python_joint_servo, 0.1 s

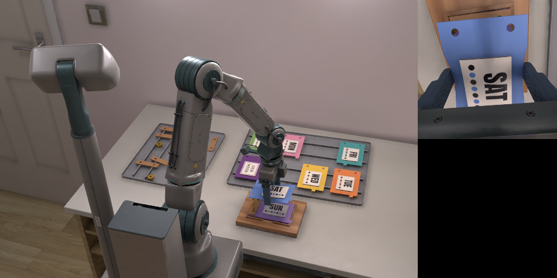R joints -1 19 -30 131 12 33 56, 379 -169 101, -3 -4 -100, 100 -9 -3, 87. Torso joints 499. Base. Camera -898 -452 1285, 75 28 -59, 31 -95 -6
arm.servo_j([-0.013, 0.336, -0.530, 2.289, 0.218, 0.581, 0.982])
arm.gripper.move(0.087)
torso.move(0.499)
base.move(0.000, 0.000, 0.000)

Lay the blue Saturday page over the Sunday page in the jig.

arm.servo_j([0.009, 0.341, -0.512, 2.310, 0.223, 0.550, 0.927])
